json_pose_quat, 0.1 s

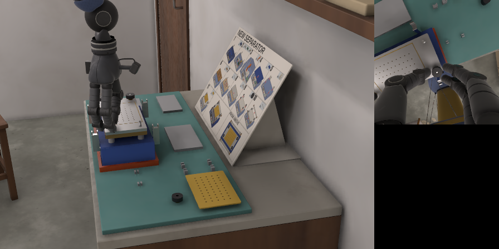R 586 -81 136, -1 -1 -100, -40 -92 1, 25, tips 0 -25 177, 15 23 178, -15 23 178. Base. Camera 577 -1286 650, 15 90 -41, 98 -18 -2
{"arm": {"position": [0.586, -0.081, 0.136], "rotation": [0.004, 0.979, -0.205, -0.004], "gripper": 0.025, "thumb": [0.000, -0.025, 0.177], "index": [0.015, 0.023, 0.178], "middle": [-0.015, 0.023, 0.178]}, "base": [0.000, 0.000, 0.000]}

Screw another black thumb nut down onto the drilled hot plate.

{"arm": {"position": [0.586, -0.080, 0.135], "rotation": [0.000, 1.000, 0.007, -0.005], "middle": [-0.015, 0.022, 0.178]}}
